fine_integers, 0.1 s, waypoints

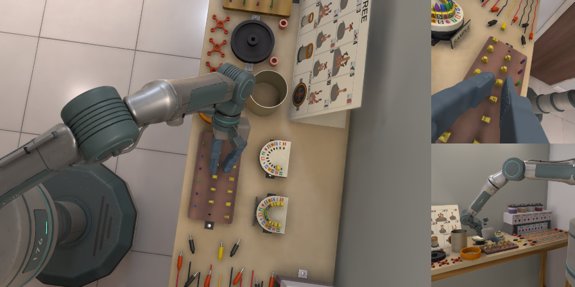R 563 236 59, -6 -75 -66, -98 -9 19, 15. Base. Camera 559 135 1301, 0 13 -99, 99 13 1
56276,23553,5881,18239,-15310,6221,1548,0,0,0

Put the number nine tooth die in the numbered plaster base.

55853,23699,5081,17459,-16022,5621,1548,-9,-74,-1
